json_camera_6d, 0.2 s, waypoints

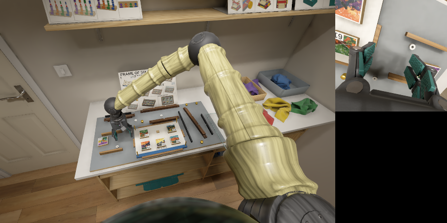R -265 139 881, 0 72 69, -96 20 -21, 76. Base. Head -24 44. Camera 1652, 0 -72 -70
{"arm": {"position": [-0.265, 0.139, 0.881], "rotation": [0.288, 0.664, -0.690, -0.958, 0.202, -0.206], "gripper": 0.076}, "base": [0.000, 0.000, 0.000], "head": [-0.418, 0.771]}

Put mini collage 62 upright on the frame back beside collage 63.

{"arm": {"position": [-0.325, 0.142, 0.879], "rotation": [0.296, 0.666, -0.685, -0.955, 0.202, -0.216], "gripper": 0.076}, "base": [0.000, 0.000, 0.000], "head": [-0.416, 0.771]}
